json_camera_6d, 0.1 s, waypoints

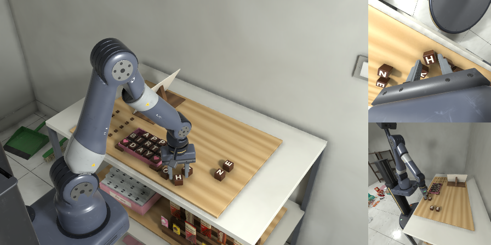R -20 180 1408, 0 77 64, -99 9 -10, 43. Base. Camera 1085, 0 -77 -63
{"arm": {"position": [-0.020, 0.180, 1.408], "rotation": [0.128, 0.635, -0.762, -0.992, 0.085, -0.095], "gripper": 0.043}, "base": [0.000, 0.000, 0.000]}

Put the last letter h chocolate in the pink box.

{"arm": {"position": [-0.019, 0.184, 1.412], "rotation": [0.144, 0.631, -0.762, -0.990, 0.093, -0.110], "gripper": 0.043}, "base": [0.000, 0.000, 0.000]}
